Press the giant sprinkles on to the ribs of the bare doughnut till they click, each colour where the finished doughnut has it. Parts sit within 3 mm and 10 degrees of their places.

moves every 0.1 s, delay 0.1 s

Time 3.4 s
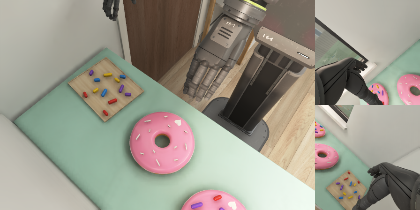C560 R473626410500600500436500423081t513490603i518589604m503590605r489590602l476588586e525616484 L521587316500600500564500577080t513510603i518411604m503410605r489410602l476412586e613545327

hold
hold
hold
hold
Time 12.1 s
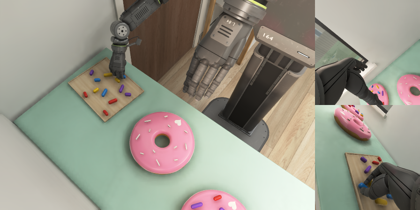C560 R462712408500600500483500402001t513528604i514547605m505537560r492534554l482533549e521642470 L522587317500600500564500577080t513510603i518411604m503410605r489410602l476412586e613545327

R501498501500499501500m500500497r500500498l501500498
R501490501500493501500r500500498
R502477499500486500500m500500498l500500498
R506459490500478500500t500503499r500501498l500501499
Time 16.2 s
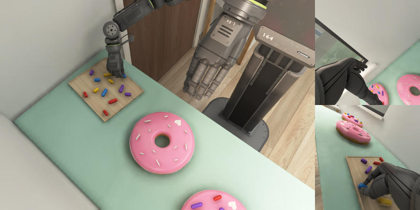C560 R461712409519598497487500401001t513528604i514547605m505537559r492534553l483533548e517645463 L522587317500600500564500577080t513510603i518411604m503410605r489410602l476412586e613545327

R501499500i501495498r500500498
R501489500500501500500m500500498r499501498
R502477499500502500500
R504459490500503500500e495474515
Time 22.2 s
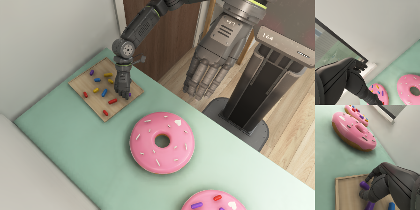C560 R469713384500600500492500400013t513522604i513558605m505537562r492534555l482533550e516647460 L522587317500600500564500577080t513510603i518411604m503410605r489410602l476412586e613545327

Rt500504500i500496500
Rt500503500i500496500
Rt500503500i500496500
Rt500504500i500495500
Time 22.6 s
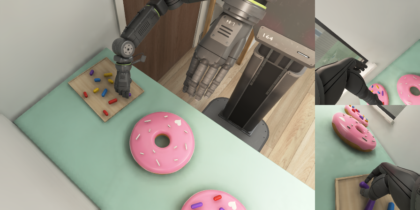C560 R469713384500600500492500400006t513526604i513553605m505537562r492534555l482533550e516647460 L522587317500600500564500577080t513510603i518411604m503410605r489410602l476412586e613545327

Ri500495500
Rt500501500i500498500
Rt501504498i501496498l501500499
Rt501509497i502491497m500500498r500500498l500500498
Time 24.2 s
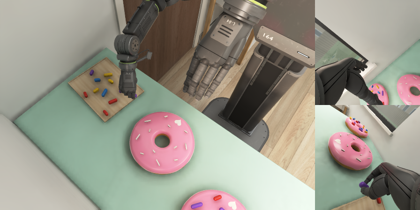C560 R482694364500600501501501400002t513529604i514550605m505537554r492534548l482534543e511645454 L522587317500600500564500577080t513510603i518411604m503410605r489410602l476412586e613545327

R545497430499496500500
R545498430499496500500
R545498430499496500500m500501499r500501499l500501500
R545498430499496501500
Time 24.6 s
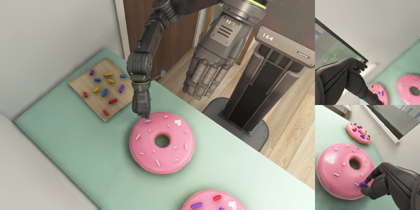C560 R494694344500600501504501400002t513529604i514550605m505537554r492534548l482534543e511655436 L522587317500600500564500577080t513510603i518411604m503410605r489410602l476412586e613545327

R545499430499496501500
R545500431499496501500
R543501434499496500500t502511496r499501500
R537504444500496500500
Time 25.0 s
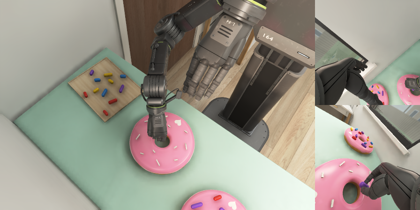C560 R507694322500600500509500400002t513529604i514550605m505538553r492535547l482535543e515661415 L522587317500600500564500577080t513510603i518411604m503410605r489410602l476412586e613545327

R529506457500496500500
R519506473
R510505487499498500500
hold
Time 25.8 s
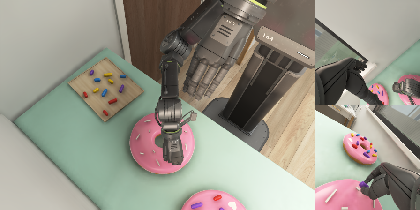C560 R516696308500600500513500401002t513529604i514550605m505538553r491536547l482535543e519662404 L522587317500600500564500577080t513510603i518411604m503410605r489410602l476412586e613545327

R503504502500501501500
R505508504500502501500
R505510504
R504510503
R503509502500501500500
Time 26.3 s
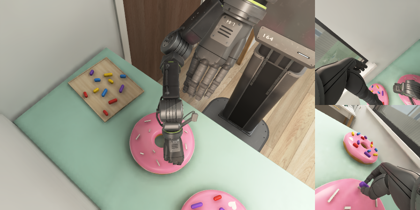C560 R517699309500600500512500401002t513529604i514550605m505538553r491536547l482535543e520663405 L522587317500600500564500577080t513510603i518411604m503410605r489410602l476412586e613545327

R502507501
hold
R501502500
hold
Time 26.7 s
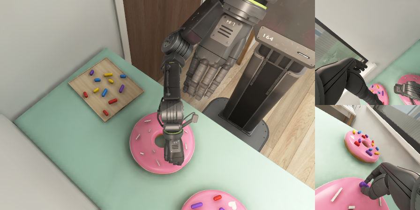C560 R517701309500600500511500401002t513529604i514550605m505538553r491536547l482535543e520664406 L522587317500600500564500577080t513510603i518411604m503410605r489410602l476412586e613545327

hold
hold
R501502500t502513496i502487495
R501504500t502520492i503480491
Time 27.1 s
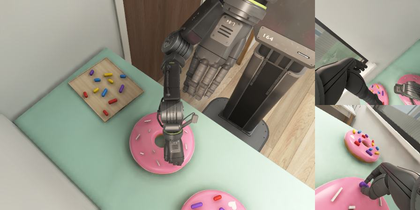C560 R517702309500600500511500401002t513529604i514550605m505538553r491536547l482535543e520664405 L522587317500600500564500577080t513510603i518411604m503410605r489410602l476412586e613545327

R501507501t503521491i504479490
R502508501t503522491i503479490
hold
hold
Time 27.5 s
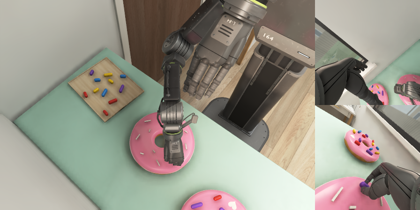C560 R517702309500600500511500401002t512529604i513549605m505538553r491536547l482535543e520664406 L522587317500600500564500577080t513510603i518411604m503410605r489410602l476412586e613545327

hold
R501501500t503517494i503485494
R501497501t501506498i501495498
R501495501t500499500i500501500
R501493501500501500500t500499500i499501500
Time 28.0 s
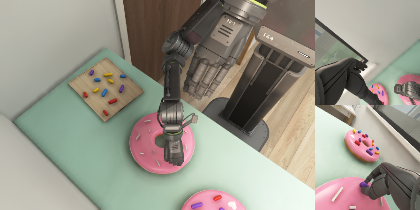C560 R517702309500600500511500401003t513529604i514550605m505538553r491536547l482535543e520664406 L522587317500600500564500577080t513510603i518411604m503410605r489410602l476412586e613545327

R500485501500506500500t500498500i499501500
R496477504500511500500t500498500i500502500
R480476516500516500500t500495500i500504500m500500501r500500501l500499501
R462480530500518500500i500504500m500501503r500499504l500500502
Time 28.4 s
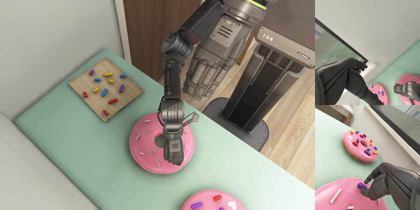C560 R516698310500600500504500400006t512526604i513552605m505538553r491536547l482535543e519664407 L522587317500600500564500577080t513510603i518411604m503410605r489410602l476412586e613545327

R448487541500519500500i499504500m500499504r500499503l501498504
R441493546500519500500m500499504r500499505l500499502
R439497548500519500500t500499500m500499506l501498503
R438498548500519501500r500499504
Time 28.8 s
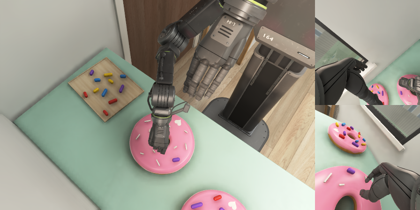C560 R500694322500600500483500401012t512522604i513557605m506537557r491534552l482533546e515661419 L522587317500600500564500577080t513510603i518411604m503410605r489410602l476412586e613545327

R438498548501519501500m500499503r500500502l501499502
R438498548501518501500m500500502r500500502
R437498548500519501500l500500501
R437499549500519501500
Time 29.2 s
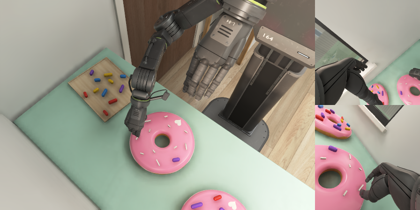C560 R478693339500600500461500408012t512522604i512557605m506537562r491534555l482532549e512657430 L522587317500600500564500577080t513510603i518411604m503410605r489410602l476412586e613545327

R437500549500519501500
R438503549501519500500l500501501
R440511546501519500500
R446522542500519501500
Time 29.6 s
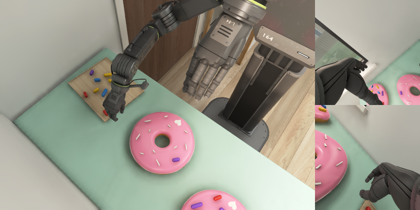C560 R460694352500600500445500416012t512522604i512557605m506537562r491534556l482533550e510654437 L522587317500600500564500577080t513510603i518411604m503410605r489410602l476412586e613545327

R459531533500519501500
R474535522500518501500
R488528511501513501500
R496518504501508501500
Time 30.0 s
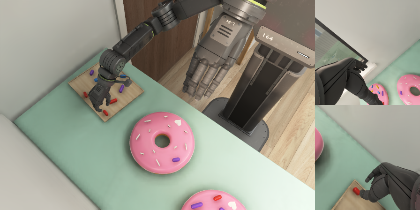C560 R446703363501600500429500429012t512522604i512557605m506537562r491534556l482533550e511655436 L522587317500600500564500577080t513510603i518411604m503410605r489410602l476412586e613545327

hold
hold
hold
R502500500
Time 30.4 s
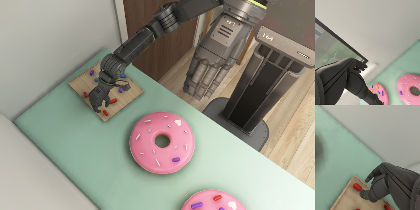C560 R446707363500600500426500433012t512522604i512557605m506537562r491534556l482533550e512656435 L522587317500600500564500577080t513510603i518411604m503410605r489410602l476412586e613545327

hold
hold
R504504498
R506508497
R506513497
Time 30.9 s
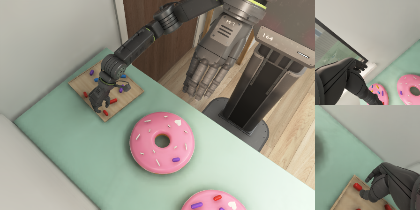C560 R446708363500600501426500433012t512522604i512557605m506537562r491534556l482533550e512657435 L522587317500600500564500577080t513510603i518411604m503410605r489410602l476412586e613545327

R504514498t500502500i500498500
R502511499t500504500i500496500
R501507500
Rt500503500i500496500
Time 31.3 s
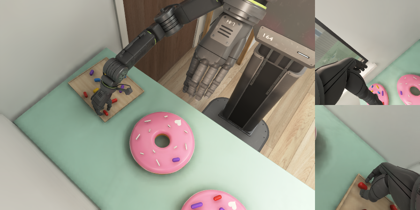C560 R447712362500600500426500433009t512524604i513555605m506537562r491534556l482533550e513658434 L522587317500600500564500577080t513510603i518411604m503410605r489410602l476412586e613545327

Rt500503500i500496500
Ri500496500
Rt500503500i500496500
Rt500499500i500499500
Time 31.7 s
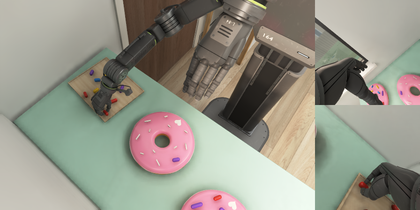C560 R447713362500600500426500433004t512527604i513551605m506537562r491534556l482533550e513658433 L522587317500600500564500577080t513510603i518411604m503410605r489410602l476412586e613545327

Rt501504499i501496499r500500499l501500499
Rt501509498i501491497m500500497r500500497l501500498
Rt501512496i502489496
R502497500499499500500l500500498
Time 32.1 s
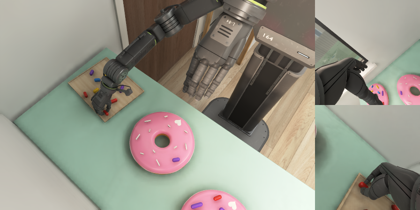C560 R447713362500600501426500433002t513528604i513549605m506537560r491534553l482533548e513658433 L522587317500600500564500577080t513510603i518411604m503410605r489410602l476412586e613545327

R502488500499494500500t501512496i502489496m500500497r500500498l500500498
R503476500500487500500t501511497r500500498
R508461499500481500500m500500497r500500498l501500498
R516451498500477500500m500500497r500500498
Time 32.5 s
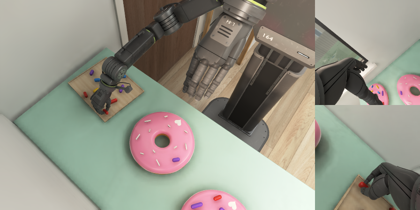C560 R448705362500600500436500423002t513528604i514549605m506537556r492534551l482533546e511656436 L522587317500600500564500577080t513510603i518411604m503410605r489410602l476412586e613545327

R531454495500475500500
R545462493500473500500m500500498r500500498l500500498
R557476491500473500500
R564487490500473499500m500501498r500501498
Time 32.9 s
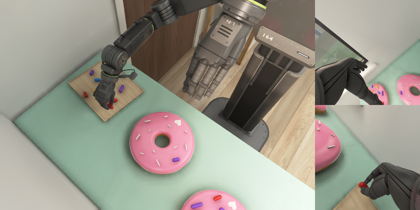C560 R461694359499600500460500408002t513528604i514549605m506537554r492533549l482533544e510651443 L522587317500600500564500577080t513510603i518411604m503410605r489410602l476412586e613545327

R567495489500473499500
R568498489500473499500
R568499489500473499500
R568500489500473499500
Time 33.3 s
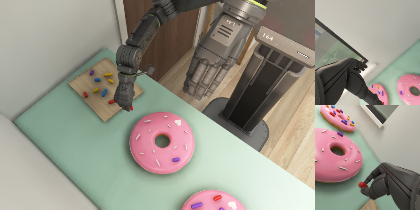C560 R479693356499600500484500401003t513528604i514549605m506538553r492534548l482533544e511650447 L522587317500600500564500577080t513510603i518411604m503410605r489410602l476412586e613545327

R568501489500473499500
R567502489500473499500
R561505491500473499500
R552507492500475499500
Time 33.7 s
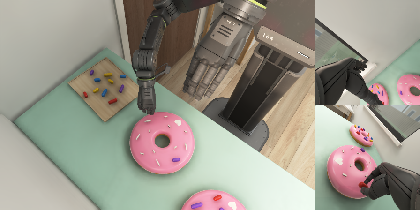C560 R499694353499600500514500401003t513528604i514549605m506538553r492534548l482533544e512652447 L522587317500600500564500577080t513510603i518411604m503410605r489410602l476412586e613545327

R535506494500482499500
R520505497
R509503499500495500500
hold
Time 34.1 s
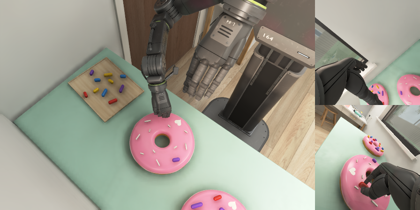C560 R508696351500600500529500404003t513528604i514549605m506538553r492534548l482533544e513653446 L522587317500600500564500577080t513510603i518411604m503410605r489410602l476412586e613545327

hold
hold
R504504502500502500500
R506509504500503500500t502512496r500501499l500501499
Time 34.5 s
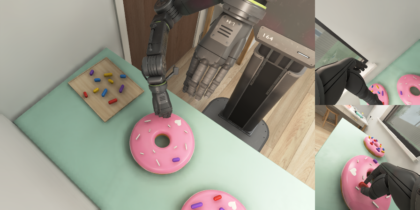C560 R508697351500600500529500404003t513528604i514549605m506538553r492534548l482533544e513654446 L522587317500600500564500577080t513510603i518411604m503410605r489410602l476412586e613545327

R507511504500503500500
R505511503
R503508501
R502507500
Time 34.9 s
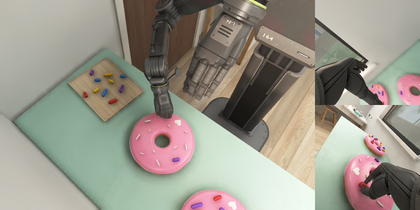C560 R509700352500600500527500404002t513529604i514549605m506538553r492535547l482534543e514655447 L522587317500600500564500577080t513510603i518411604m503410605r489410602l476412586e613545327

R501505500
hold
hold
hold
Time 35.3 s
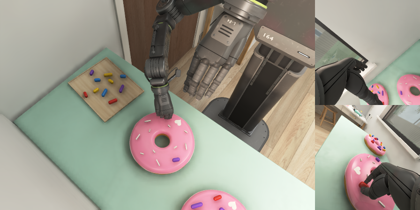C560 R510701352500600500527500404002t513529604i514549605m506538553r492535547l482534543e515655447 L522587317500600500564500577080t513510603i518411604m503410605r489410602l476412586e613545327

R501499500
R501497500
R499497500500502500500
R498498500500504500500
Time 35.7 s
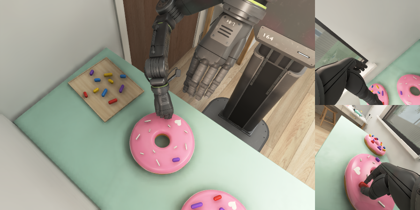C560 R509700352500600500526500404002t513529604i514549605m506538553r492535547l482534543e514655447 L522587317500600500564500577080t513510603i518411604m503410605r489410602l476412586e613545327

R499500500
R500501501
R501502500
R501503500
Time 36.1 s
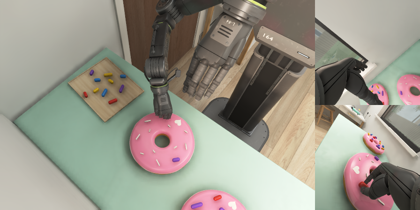C560 R509701352500600500523500403002t513529604i514549605m506538553r492535547l482534543e515655447 L522587317500600500564500577080t513510603i518411604m503410605r489410602l476412586e613545327

hold
hold
hold
R501503500t502514495i502486495r500501500l500501500
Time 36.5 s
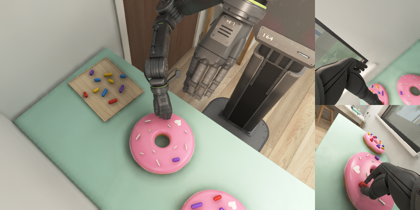C560 R509701352500600500523500403002t513529604i514549605m506538553r492535547l482534543e515655447 L522587317500600500564500577080t513510603i518411604m503410605r489410602l476412586e613545327

R501505500t503521492i504480491
R501508500t503522491i504479490
R501509500i504479490
Rt503523490
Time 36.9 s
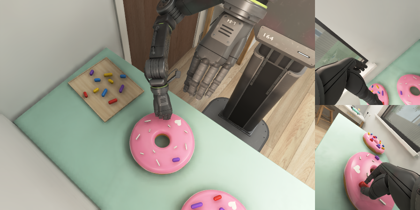C560 R509702352500600500523500403002t513529604i513548605m506538553r492536547l482535543e515655447 L522587317500600500564500577080t513510603i518411604m503410605r489410602l476412586e613545327

hold
R501507500
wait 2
R501502501t501512496i501489496
R501497501t500501500i500500501
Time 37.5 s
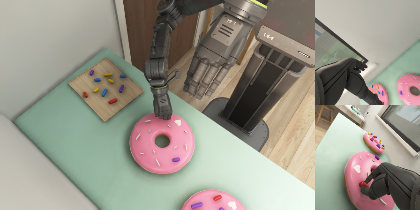C560 R509702352500600499523500403002t513528604i514548605m506538553r492536547l482535543e515656447 L522587317500600500564500577080t513510603i518411604m503410605r489410602l476412586e613545327

R501496501t500499500i500501500
R501494501500501500500t500499500i500501500
R500485501500507499500t500498499i500501499
R496477504500513498500t500498500i500502500
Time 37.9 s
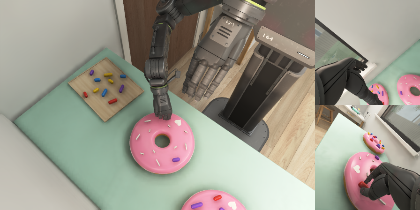C560 R508701352500600500521500402005t513526604i513551605m506538553r492536547l482535543e515655447 L521587317500600500564500577080t513510603i518411604m503410605r489410602l476412586e613545327

R481475517500517497500t500496500i500505500m500498503r500500501l500499503
R463479533500519496500m500499503r500497503
R447487545500519495500i499504500m500498506r500498505l500498505e496468535
R439493551500520495500t499498500m500499506r500499503l500500503e498466535
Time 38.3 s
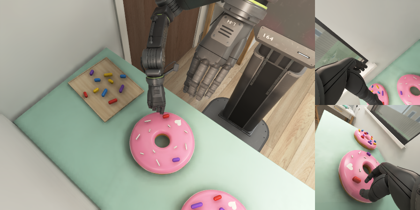C560 R497694362505600499500499400011t513523604i513556605m506536558r492534551l482533547e513648455 L522587317500600500564500577080t513510603i518411604m503410605r489410602l476412586e613545327

R436496553500520496500m499500505r500500502l500500502e500468531
R436498554500520496500m500500502r500500502l501500501
R436498555500520496500m500500502
R435499555500520497500m500501502r500500502l500500501
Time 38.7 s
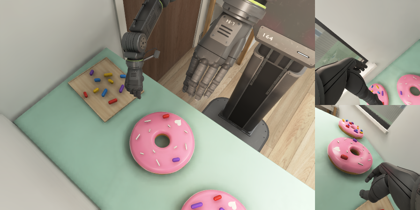C560 R476693379511599497478500403012t512522604i513557605m506536561r492534553l482533549e514638465 L522587317500600500564500577080t513510603i518411604m503410605r489410602l476412586e613545327

R435500555499520497500r500500502l500500501
R435503555499520497500
R439513553499520496500l500499501
R444525549499520497500
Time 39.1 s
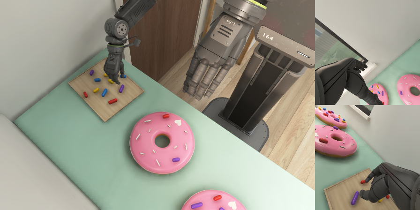C560 R458695394513599493459499409013t512521604i513557605m505537563r492534555l482533550e514636467 L522587317500600500564500577080t513510603i518411604m503410605r489410602l476412586e613545327

R459534537499520497500
R475538524499519497500
R489530512499514498500
R497519505500509499500
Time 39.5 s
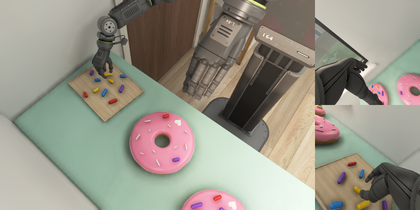C560 R447705404515598489442500419013t512521604i513557605m505537563r492534555l482533550e515643463 L521587317500600500564500577080t513510603i518411604m503410605r489410602l476412586e613545327

hold
hold
R502501500
hold
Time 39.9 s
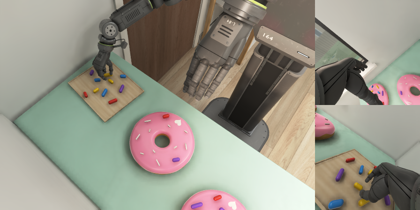C560 R446707404515598488439500421013t512521604i513557605m505537563r492534555l482532550e515644462 L522587317500600500564500577080t513510603i518411604m503410605r489410602l476412586e613545327

hold
hold
R505503497
R508507494
R508511494
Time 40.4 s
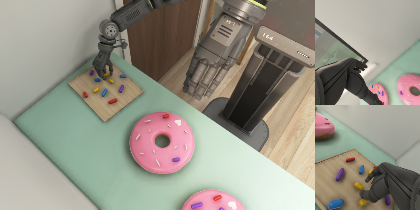C560 R447708404515598488439500421013t512521604i513557605m505537563r492534555l482532550e516645462 L522587317500600500564500577080t513510603i518411604m503410605r489410602l476412586e613545327

R506513495t500502500i500498500
R503511498t500504500i500495500
R502507499
R502504500t500503500i500495500
